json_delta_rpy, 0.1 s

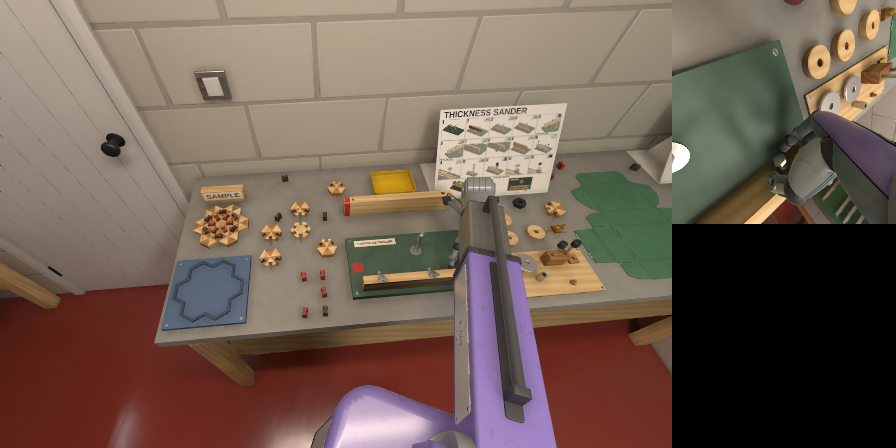R 563 15 47, -71 24 -66, 33 -72 -61, 15, tips 15 23 121, 16 72 123, 7 36 81, -8 30 73, -17 30 65. Base. Camera 27 196 829, 57 20 -80, 33 -94 0

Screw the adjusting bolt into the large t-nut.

{"arm": {"middle": {"middle_x": 0.8, "middle_y": 0.8, "middle_z": 1.0}, "ring": {"ring_x": 0.0, "ring_y": 0.4, "ring_z": 1.3}, "little": {"little_x": -0.2, "little_y": 0.8, "little_z": 1.3}}}
